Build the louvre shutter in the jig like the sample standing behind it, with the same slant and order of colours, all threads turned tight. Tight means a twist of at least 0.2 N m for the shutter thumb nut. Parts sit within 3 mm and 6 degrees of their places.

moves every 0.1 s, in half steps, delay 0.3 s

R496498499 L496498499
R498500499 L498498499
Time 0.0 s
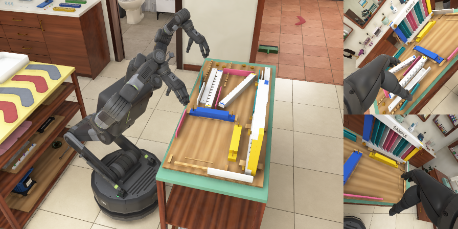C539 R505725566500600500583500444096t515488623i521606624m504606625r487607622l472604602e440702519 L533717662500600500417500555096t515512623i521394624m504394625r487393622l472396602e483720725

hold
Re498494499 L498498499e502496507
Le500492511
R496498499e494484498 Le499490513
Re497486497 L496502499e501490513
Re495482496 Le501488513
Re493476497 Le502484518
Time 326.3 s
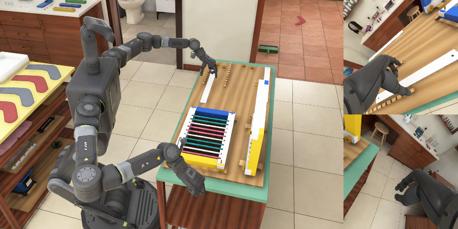C539 R521757450501600500590499457009t515529625i524551626m507555625r490543556l479541551e430704419 L555767685500600500404500527062t515505625i519402626m505452595r490460566l479460559e457707683

L498500499t500492501i500503501
L498504499t500486502i500509502
L501510498t500485500i500511502
L501514498t500488494i500512500
L501516498t500489488i500511494
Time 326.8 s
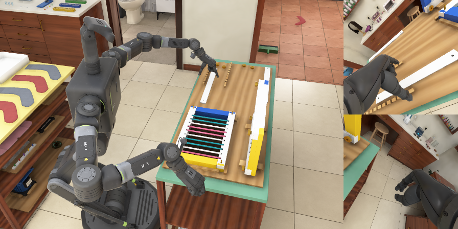C539 R521757450501600500590499457009t515529625i524551626m507555625r490543556l479541551e430704419 L555767685500600500404500527070t515511623i515395624m506456575r490460566l479460559e457707683

L501514498t501489484i500511489
L501514498t500495491i501511483
L498514499t500495493i499503492
L498514499t500498497i500503493
L500514500t500498499i500501501
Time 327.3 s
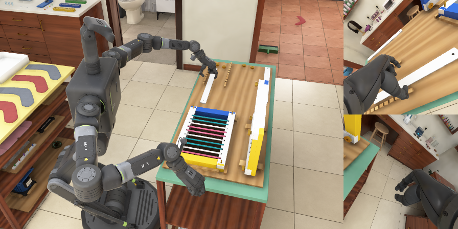C539 R521757450501600500590499457009t515529625i524551626m507555625r490543556l479541551e430704419 L556771684500600500404500527037t516488614i516415620m507456575r490460566l479460559e458708682

L501514498t500494500i501507499m500500497r500500498l500500498
L501514498t500498499i500501499m500500499r500501500l500501500
L499514497t500495498i500504498m500500498r500500499l500500499
L499516497t500493497i501507496m500500497r500500497l500500497
L501516498t500503500i500498499m500500501r500500501l500500501
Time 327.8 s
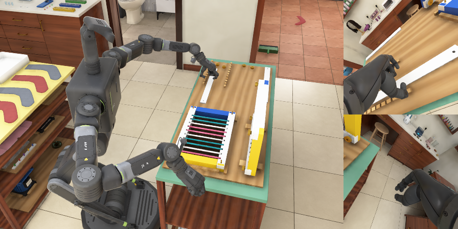C539 R521757450501600500590499457009t515529625i524551626m507555625r490543556l479541551e430704419 L556775684500600500404500527028t516483608i516423610m507456574r490460566l479460559e459710682

L501514498r500500502
L500512500i499494501r500500502l500500502
L500514500r500500501
L500514500
L499516497
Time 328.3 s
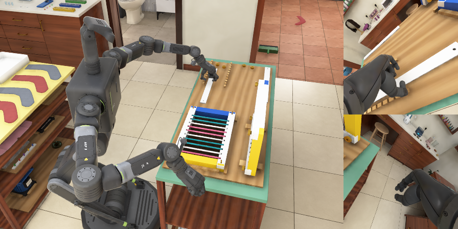C539 R521757450501600500590499457009t515529625i524551626m507555625r490543556l479541551e430704419 L556779684500600500404500527025t516481606i516424607m507456573r490460565l478461559e460712681

L499516497
L499518497
L500520500
L500520500
L500520500
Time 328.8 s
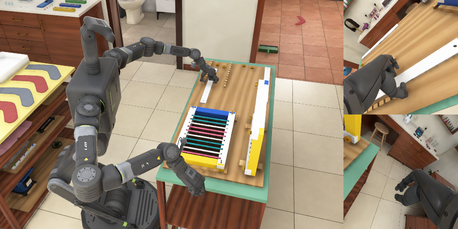C539 R521757450501600500590499457009t515529625i524551626m507555625r490543556l479541551e430704419 L556783684500600500404500527028t516483607i516422608m507456574r490460566l478461559e461714680

L498520499
L498520499
hold
hold
L498502499
